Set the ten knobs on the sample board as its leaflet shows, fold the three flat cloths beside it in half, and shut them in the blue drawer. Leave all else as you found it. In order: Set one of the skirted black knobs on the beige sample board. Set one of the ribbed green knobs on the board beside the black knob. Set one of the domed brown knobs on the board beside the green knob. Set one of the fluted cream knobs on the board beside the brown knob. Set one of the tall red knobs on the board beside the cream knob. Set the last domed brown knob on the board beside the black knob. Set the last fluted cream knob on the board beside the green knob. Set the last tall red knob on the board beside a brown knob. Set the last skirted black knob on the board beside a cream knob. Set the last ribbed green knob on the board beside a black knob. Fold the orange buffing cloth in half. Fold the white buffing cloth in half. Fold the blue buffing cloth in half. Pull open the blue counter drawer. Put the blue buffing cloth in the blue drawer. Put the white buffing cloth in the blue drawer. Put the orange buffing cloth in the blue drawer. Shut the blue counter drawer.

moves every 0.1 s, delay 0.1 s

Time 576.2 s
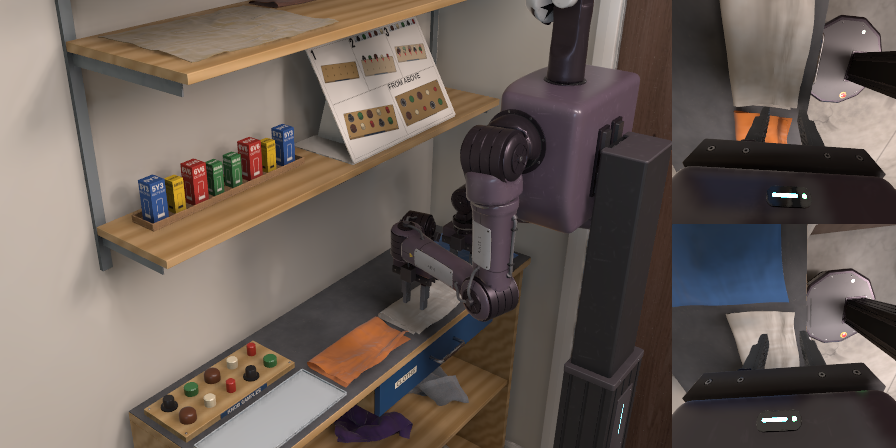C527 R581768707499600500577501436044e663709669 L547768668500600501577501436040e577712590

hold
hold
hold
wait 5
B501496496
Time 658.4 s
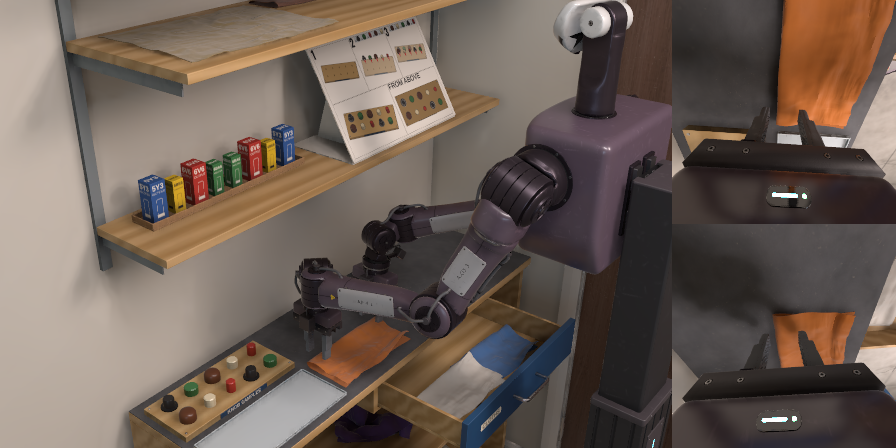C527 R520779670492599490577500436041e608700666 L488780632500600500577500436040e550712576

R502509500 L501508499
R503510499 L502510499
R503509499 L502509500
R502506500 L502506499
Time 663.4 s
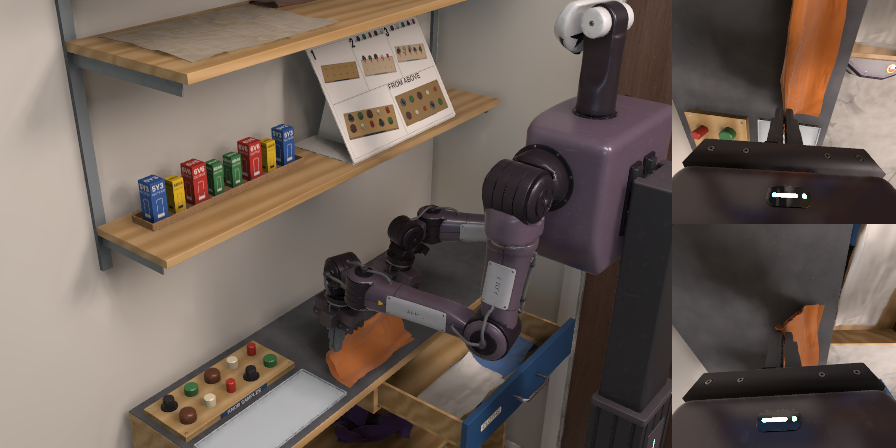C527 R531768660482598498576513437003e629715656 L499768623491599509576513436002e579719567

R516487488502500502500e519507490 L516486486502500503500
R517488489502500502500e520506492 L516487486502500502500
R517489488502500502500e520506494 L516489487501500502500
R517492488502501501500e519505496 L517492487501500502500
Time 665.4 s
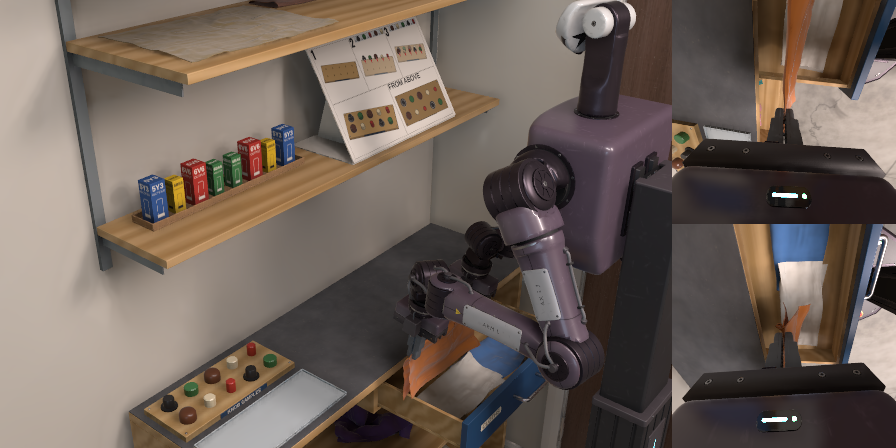C527 R574764648485599507576516437003e671718655 L542764610488599510576516436002e601709533

R524504506501500498500 L524505505
R524506506500500497500 L523506505499500498500
R523507505499501497500 L523508504498500497500
R523508504499501497500 L523509504497499497500
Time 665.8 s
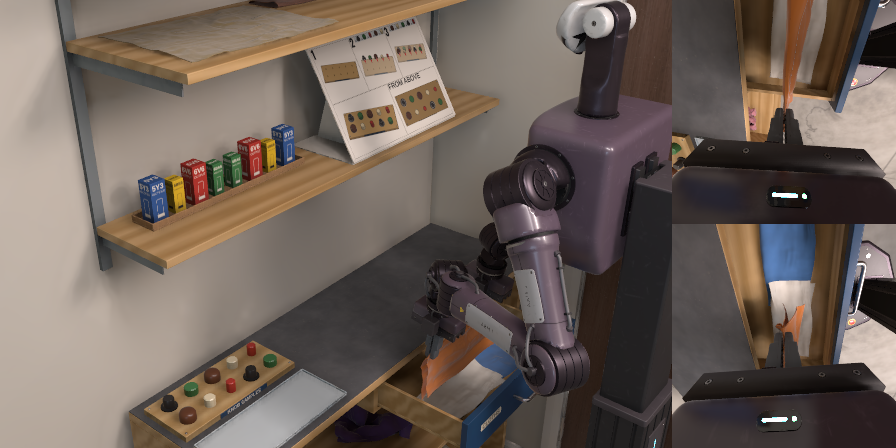C527 R585767651489599507576513437003e682714654 L554767613491599509576513436002e592708526

R523509504499500496500 L523510503497499497500
R522510503498500496500 L522511502497500497500
R521511502498500496500 L520512501497500497500
R517514498498500496500 L516516497497500497500
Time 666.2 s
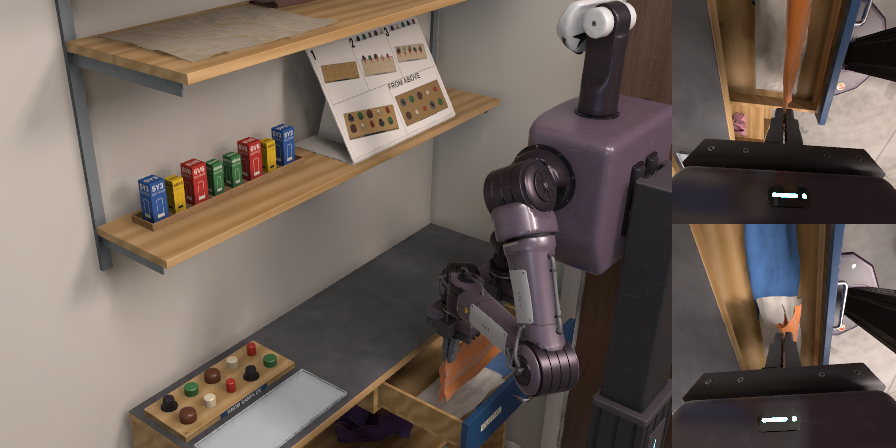C527 R594771652494600504576507436003e687712650 L563771615495600505576507436002e589709526

R513517495497500496500 L511518495497500497500
R509514496 L507515495497500497500
R506509497499500498500 L504510496
R503504498 L502505497
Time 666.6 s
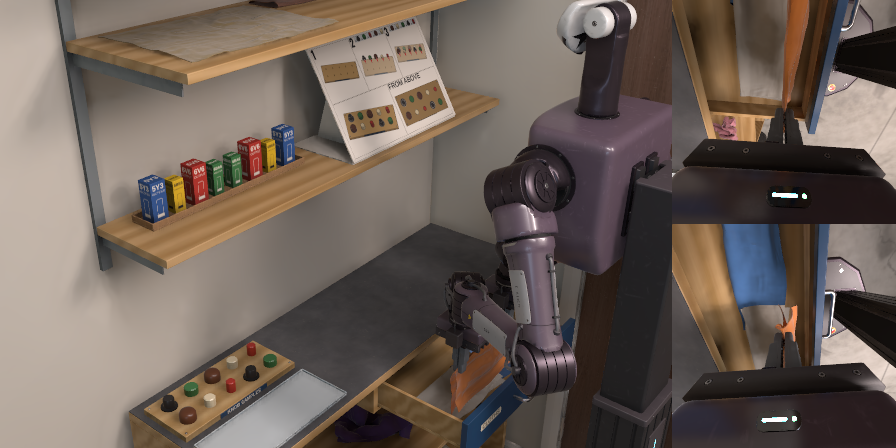C527 R600778651499600501577501436003e689711646 L568778613500600501577500436002e589709527

L500502498
hold
hold
hold
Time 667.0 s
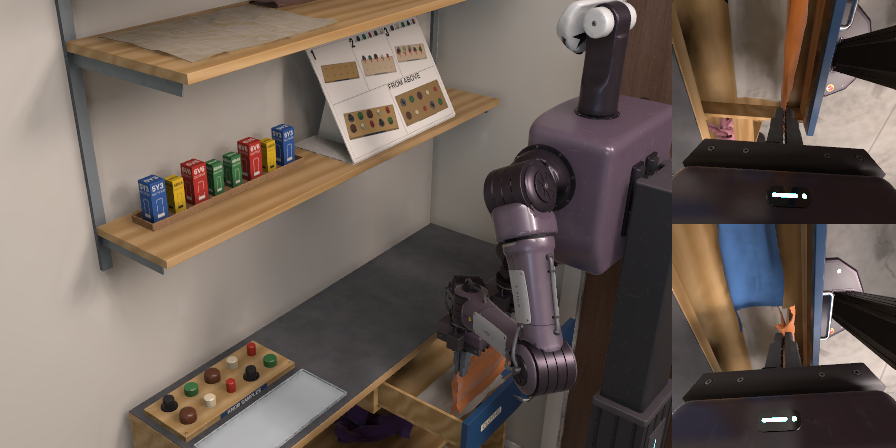C527 R600779651500600500577500436003e689711646 L569779613500600500577500436002e589709527

hold
R501502500 L500503499
R501505500 L500506499
R500509500 L499511499
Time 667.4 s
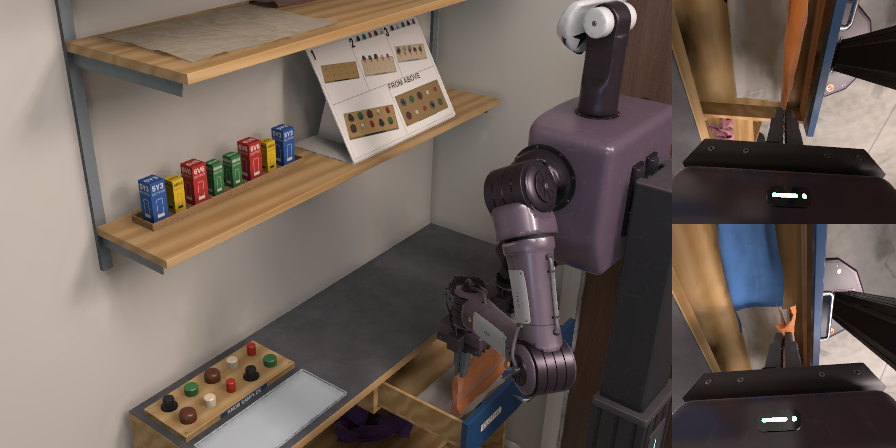C527 R600780651500600500577500436003e689711646 L569780613500600500577500436002e589709527

R500514501501500501500 L499515499
R498516502502500502500 L498517500501500501500
R496515504502500503500 L496517502502500502500
R494514506503500503500 L494516504502500503500
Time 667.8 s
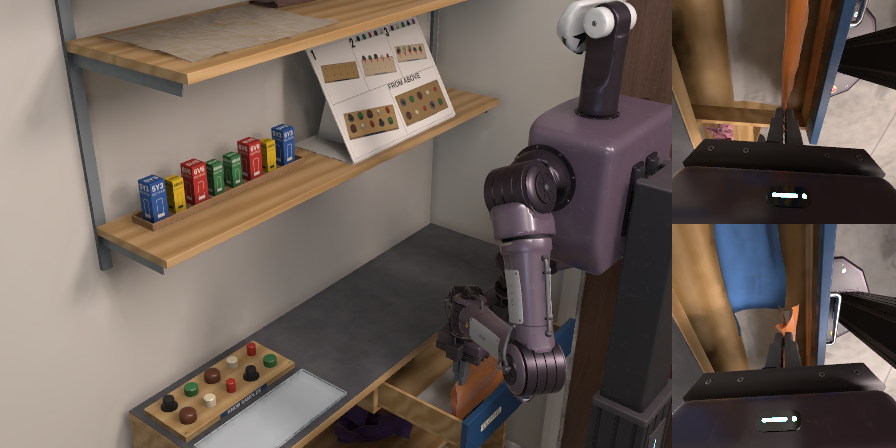C527 R599786651498600502577502436003e688712650 L568787613499600502577502436002e585710527

R493513507503500504500 L492514506503500504500
R491511508504500505500 L490513507503500505500
R490510508504500505500 L489513507503500505500
R490510510504500504500e492500521 L488512508504500505500
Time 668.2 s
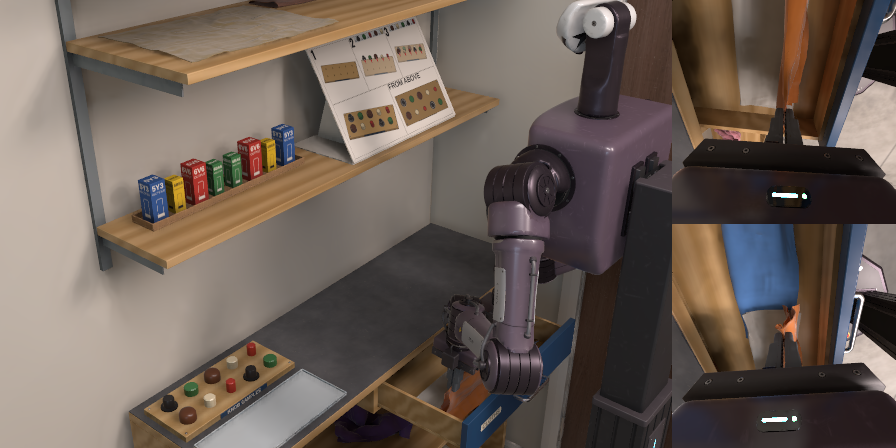C527 R595792655491599507576511436003e686712660 L564794617492600506576510436002e573710528

R490510509504500504500 L488511508504499505500
R490510510504500505500 L488511508504499505500
R490511510504500505500 L488511509504500505500e489501506
R490510510504500505500 L488511509504500505500
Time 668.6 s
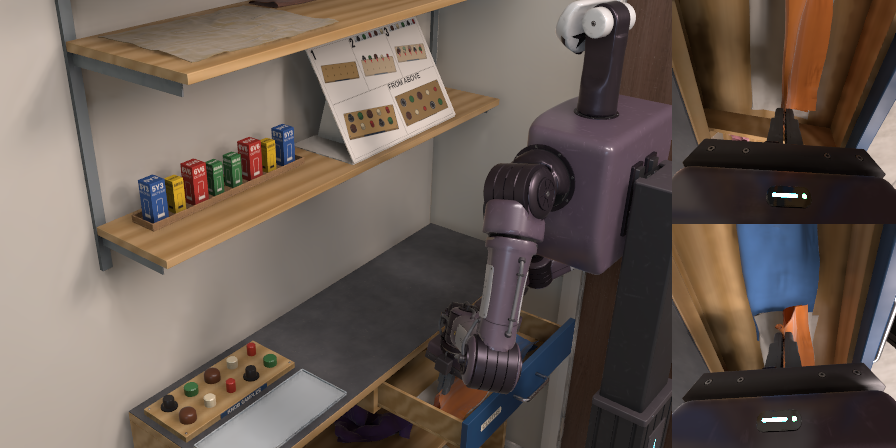C527 R590797659485598513575520437003e682712667 L559799621486598513575519437002e566710531

R489510509504500505500 L488511508504500505500
R489510509504500505500 L488511508504500505500
R490510509505500505500 L488511508504500505500
R490510509505500505500 L488511509504500506500
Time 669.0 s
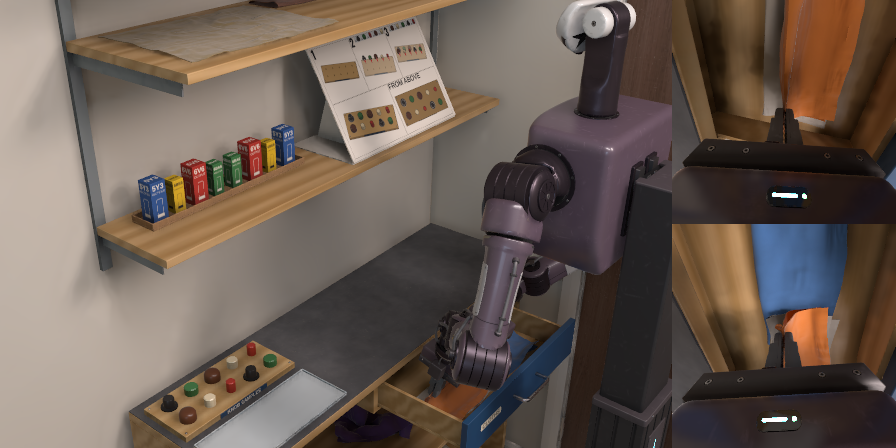C527 R585802663478596519573529439003e678712671 L554804625479596518574528438002e563711534

R490510509504500505500 L488511509504500506500
R490510509504500505500 L488511508505500506500
R490509508505500505500 L489511508505500505500
R493507506504500504500e491500505 L492508506503500504500
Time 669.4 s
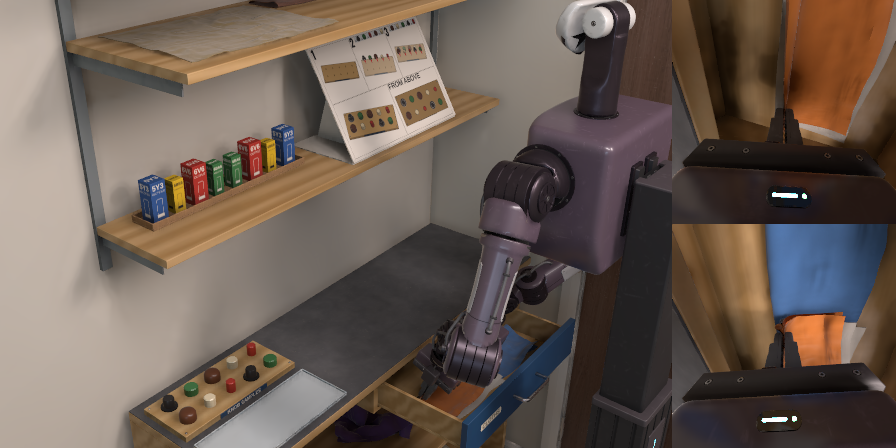C527 R581806667472593524571537440003e675713672 L550808629472593524571537440002e560712537

R496504504502500503500 L495504503502500503500
L498502501
R501500500
hold
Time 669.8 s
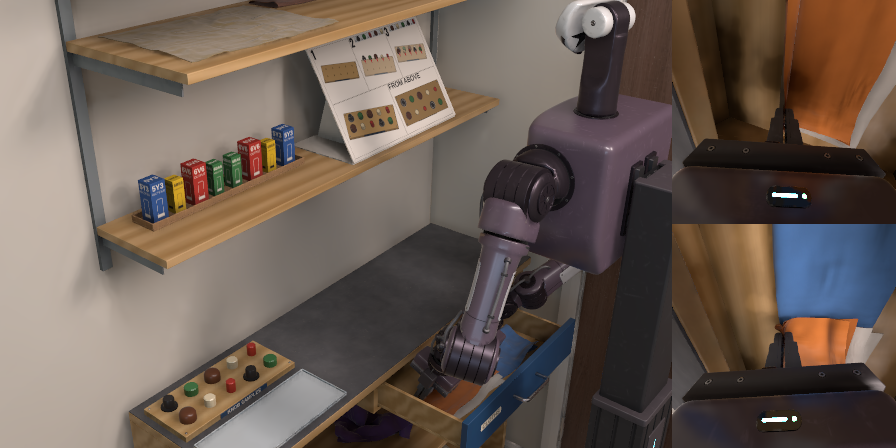C527 R579808668469591526570541441003e672713673 L548810631469591527570541441002e560712540

hold
R499499501500500500510 L498498500500499500511
R497498503500500500519 L496498501500499500520
R497497503 L497498502
R498497503501500500528 L497497503500500501529
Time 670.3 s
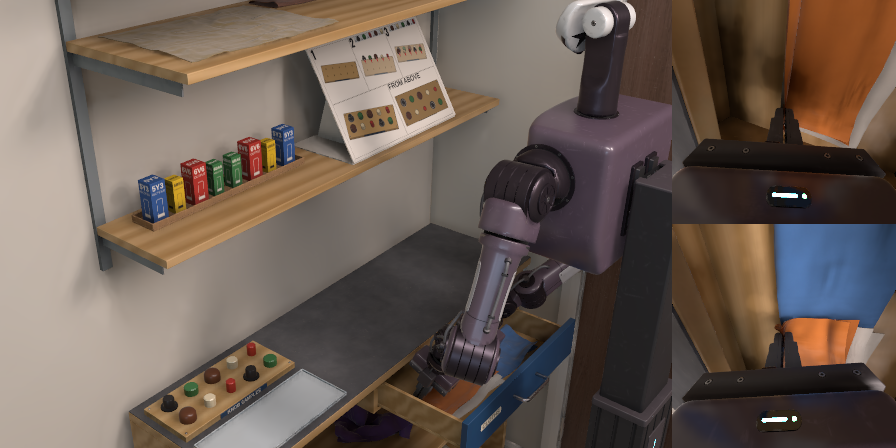C527 R578808669469591526570540441003e672713673 L547810631469591526570540442002e560713540

R497497503 L496497503
R497497502500500500520 L497497503500500500520
R498498501 L498498502
R498498500 L499498502
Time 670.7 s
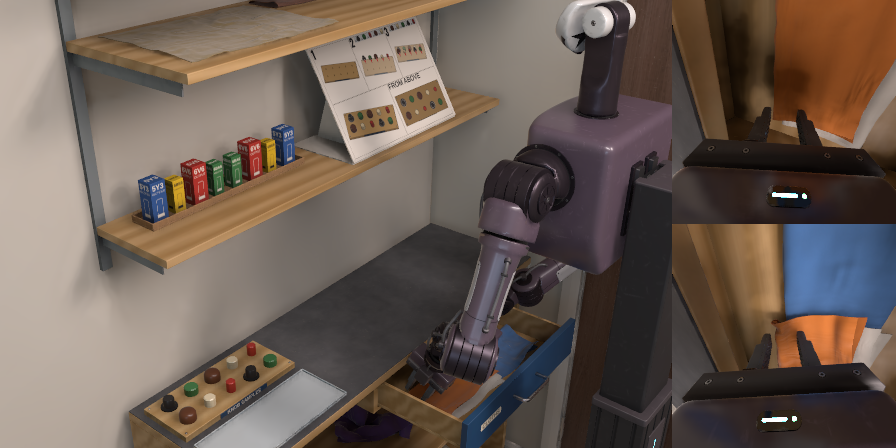C527 R577807671469591526570541441036e671713674 L545809632469591526570541442036e559713541

hold
R500499500 L500499500
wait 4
L501500499
R501500499
hold
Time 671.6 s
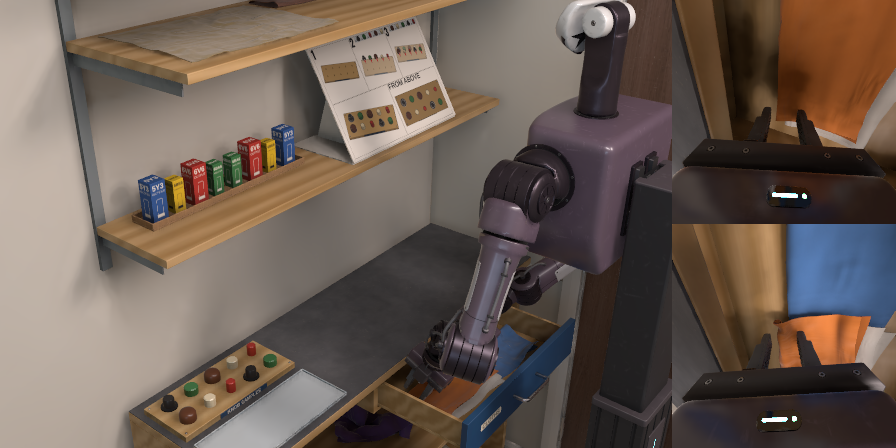C527 R577806671469591526570541441036e671713674 L545809633469591526570541442036e559713541

R500500499
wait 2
R502496499 L501495498
R502491499 L502489498
R504483497 L504481497
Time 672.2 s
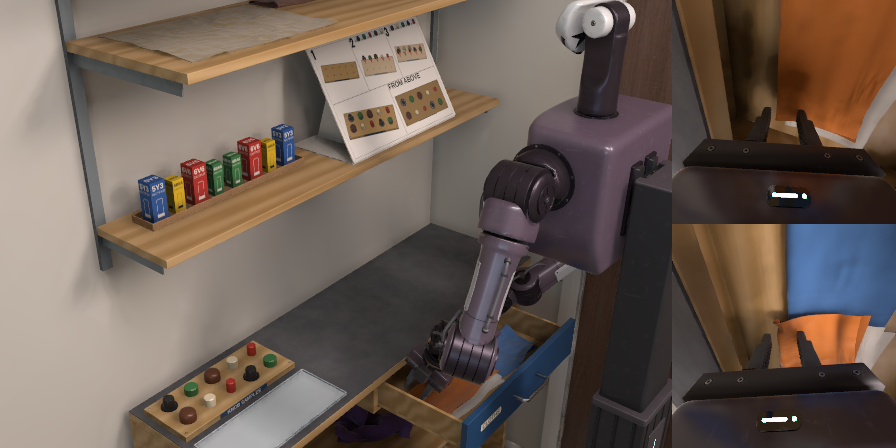C527 R577806671469591526570541441036e671713674 L545808632469591526570541442036e559712540

R505476496 L505474495
R507474495500500499500e510494508 L505471493499500499500
R508475493499500498497e510495507 L505471493498500498500
R509477491497500497500e511496501 L504471492497500497500
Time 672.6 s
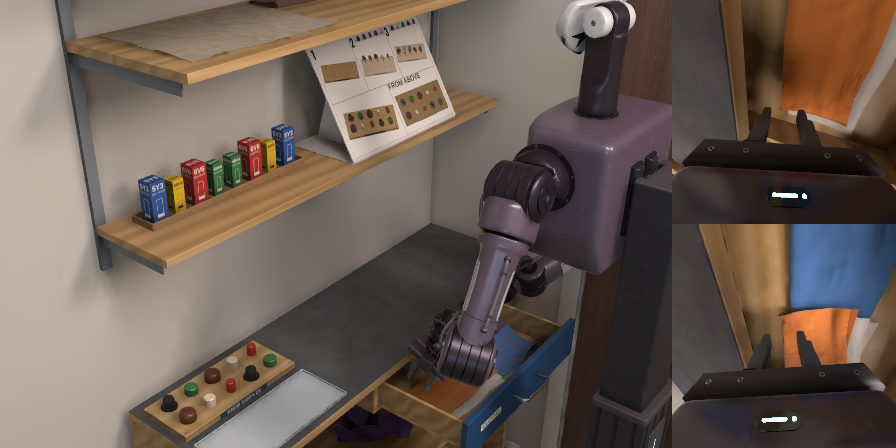C527 R579795669470592526571540441036e677710677 L547796630470592525571539441036e557709533

R511478489496500496500 L503471490496500496500
R512478488496500496500 L503471491496500496500
R513478488496500495500 L504472491497500496500
R513478488497500495500 L505472490497500496500
